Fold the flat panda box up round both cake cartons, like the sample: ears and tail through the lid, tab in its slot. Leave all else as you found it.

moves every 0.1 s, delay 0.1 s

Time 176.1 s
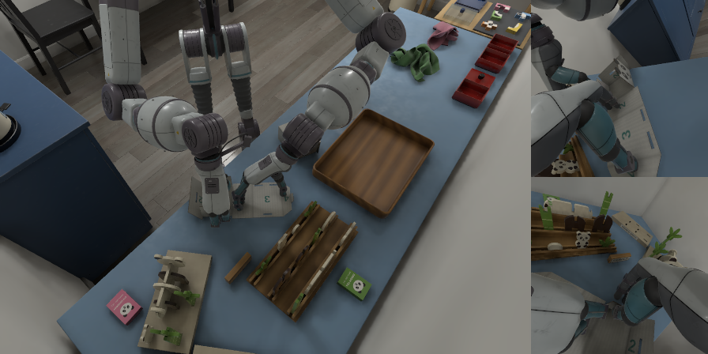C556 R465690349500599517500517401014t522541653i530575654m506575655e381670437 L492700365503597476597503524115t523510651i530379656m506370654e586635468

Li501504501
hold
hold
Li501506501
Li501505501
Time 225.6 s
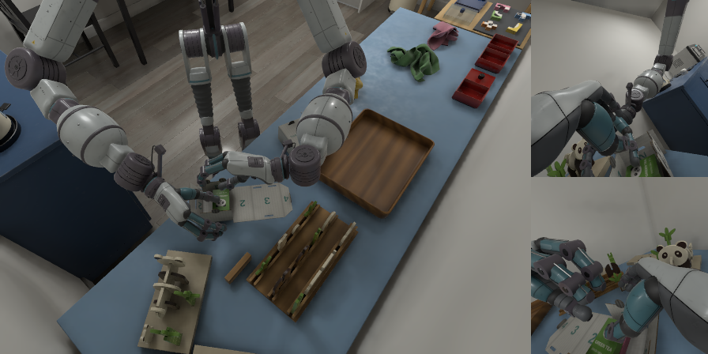C556 R461688345584554507522480405090t522503653i530613655m506613654e326643440 L460672362427568493568573506045t521475653i530409654m506409655e561655465

L500499499
hold
hold
L500501500
Rt493497499
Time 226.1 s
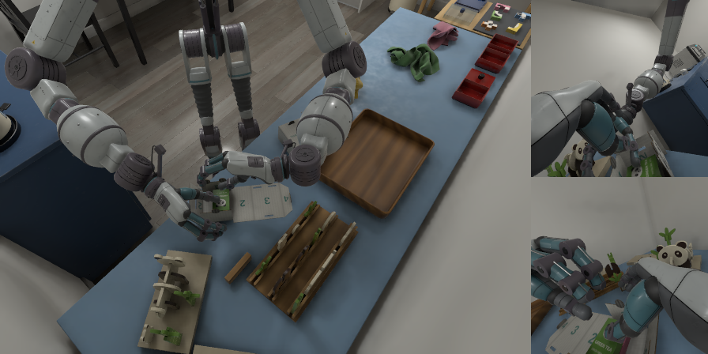C556 R461688345584554507522480405090t522503653i530613655m506613654e326643440 L460672362427568493568573506045t521475653i530409654m506409655e562655465

L506500500
L516499501
L529502504501500499500
L543507508501499496500e524491514
L551512512501499493500e531487518
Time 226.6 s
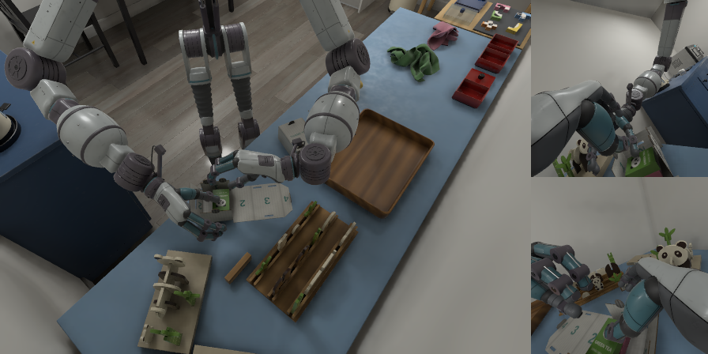C556 R461688345584554507522480404090t522503653i530613655m506613654e326643440 L472673363429570493570571507045t521475653i530409654m506409655e568653469

L554516514501500492500e531486520
L552519514501500492500e527487519
L546519512501500493500e522489517
Rt493498499 L542518511501500494500e517491514
L540518510501500495500e514492513
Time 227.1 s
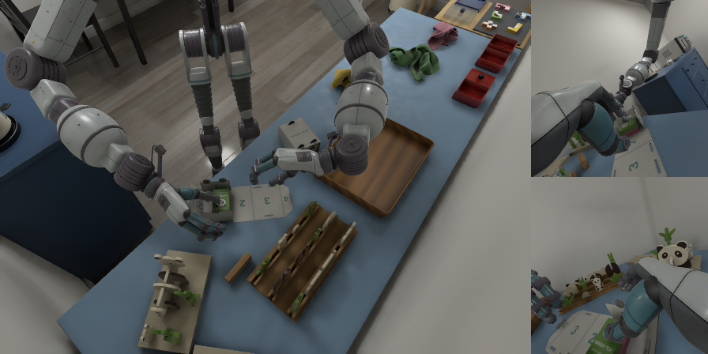C556 R461688345584554507522480405090t522503653i530613655m506613654e326643440 L502684371440579493579561509045t521475653i530409654m506409655e582647479

L536515508501500496500
L529513507501500497500
L520509504
hold
L501501499
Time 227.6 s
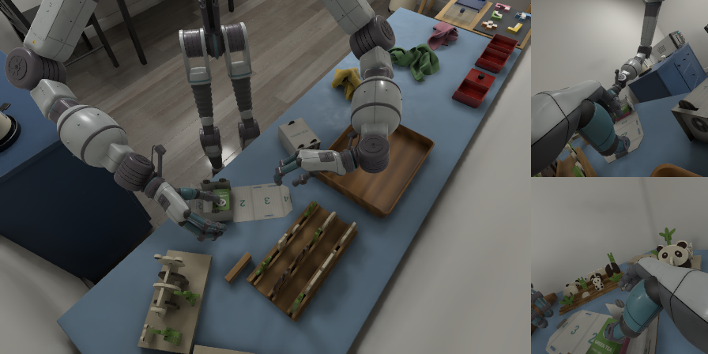C556 R461688345584554507522480405090t522503653i530613655m506613654e326643440 L513688373442581493581558509045t521475653i530409654m506409655e585645483

hold
hold
L498510499501500499500
R500504501 L496519498
Rt493499500 L496519498
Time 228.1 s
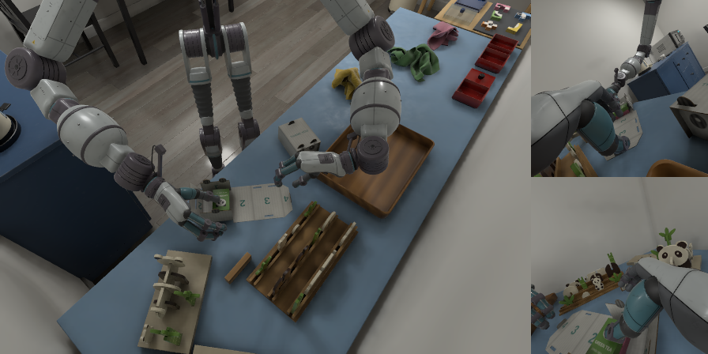C556 R461688345584554507522480405090t523503653i530613655m506613654e326643440 L512694373443582494581557510045t521475653i530409654m506409655e584646482

R500504500 L498513499
L497507500
L493504500e500499499
L491503499
Rt492498499 L491503498
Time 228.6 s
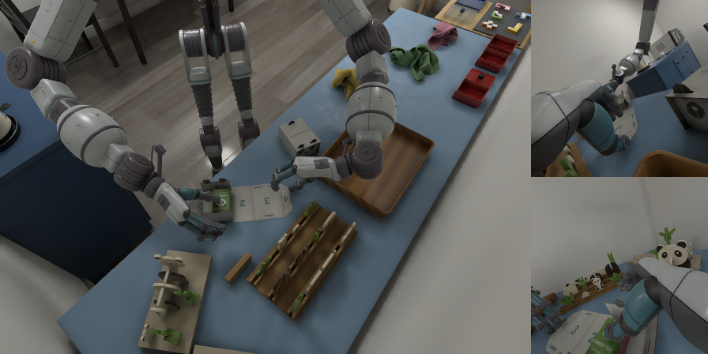C556 R461688345584554507522480405089t523503654i530613655m506613654e326643440 L510696373444582494582557510043t521473653i530409654m506409655e582647481

L494503499500500500500t500503501
hold
hold
Rt492497499
hold
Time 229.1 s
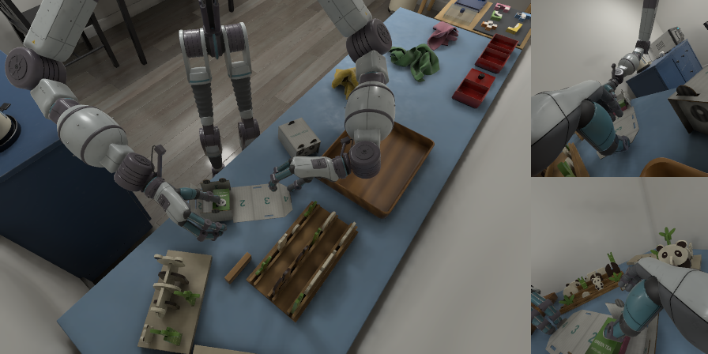C556 R461689345584554507522480405089t523503654i530613655m506613654e326643440 L509695373444583494582556510045t521475653i530409654m506409655e583647481

L496503499
L495503499
Rt491497498 L495502499t500501500
L495501499
Rt491497499 L496500499
